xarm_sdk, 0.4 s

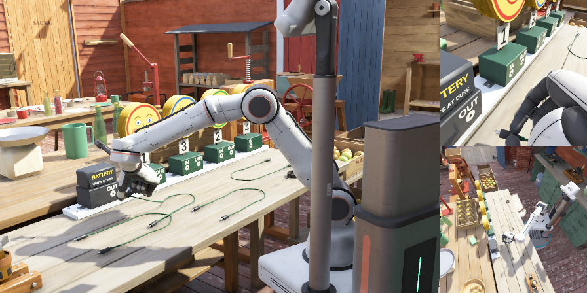R 588 449 56, 40 23 -88, 50 -86 0, 0, tips 24 53 154, 27 79 157, 9 64 89, -14 61 79, -31 60 72. Base. Camera -825 866 609, 84 -47 -26, -50 -87 -3
arm.set_servo_cartesian([588.1, 449.2, 56.5, -180.0, -27.8, 30.2])
arm.set_gripper_position(0)
arm.move_thumb(24.3, 53.0, 154.5)
arm.move_index(26.6, 79.5, 156.6)
arm.move_middle(9.2, 63.8, 89.0)
arm.move_ring(-14.1, 60.9, 79.5)
arm.move_little(-31.1, 59.6, 72.1)
base.move(0.0, 0.0, 0.0)

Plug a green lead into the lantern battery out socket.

arm.set_servo_cartesian([605.9, 453.2, 48.4, -180.3, -27.3, 19.0])
arm.move_thumb(25.4, 62.7, 150.1)
arm.move_index(27.9, 70.7, 152.4)
arm.move_middle(9.2, 63.6, 89.6)
arm.move_ring(-14.8, 60.7, 79.6)
arm.move_little(-30.6, 59.5, 72.1)
